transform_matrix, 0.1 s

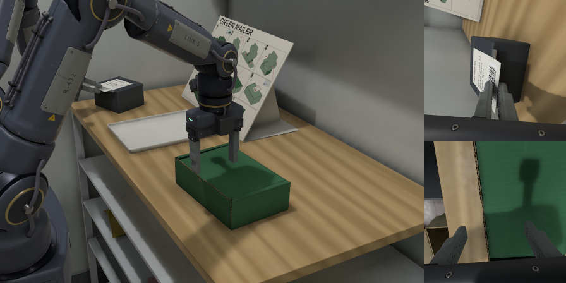R 482 -130 914, 0 0 -100, 100 9 0, 82. L 423 545 880, 82 33 -47, -44 -18 -88, 8. Base. Camera 17 -1002 1411, 42 80 -42, 89 -46 0
right matrix: -0.088 0.996 0.004 0.482 0.996 0.088 -0.001 -0.130 -0.002 0.004 -1.000 0.914; gripper: 0.082
left matrix: 0.375 -0.437 0.817 0.423 -0.927 -0.181 0.329 0.545 0.004 -0.881 -0.473 0.880; gripper: 0.008
base: 0.000 0.000 0.000

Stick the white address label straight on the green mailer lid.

right matrix: -0.088 0.996 0.004 0.482 0.996 0.088 -0.002 -0.131 -0.002 0.004 -1.000 0.914
left matrix: 0.376 -0.436 0.818 0.423 -0.927 -0.179 0.330 0.544 0.003 -0.882 -0.472 0.881; gripper: 0.000
